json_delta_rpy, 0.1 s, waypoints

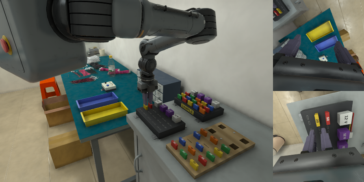R 424 -113 96, 0 0 -100, 91 -42 0, 18. L 320 184 416, 0 0 -100, -42 91 0, 94. Base. Camera -226 -577 550, 69 57 -44, 62 -78 -3

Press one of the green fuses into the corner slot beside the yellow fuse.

{"right": {"position": {"x": -35.3, "y": -62.1, "z": 2.8}, "rotation": {"roll": 0.1, "pitch": 0.0, "yaw": -0.9}}, "left": {"position": {"x": 0.1, "y": -0.8, "z": -0.2}, "rotation": {"roll": 0.2, "pitch": -0.1, "yaw": -0.1}}, "base": {"forward": -0.1, "left": 0.1, "turn_left": 0.0}}
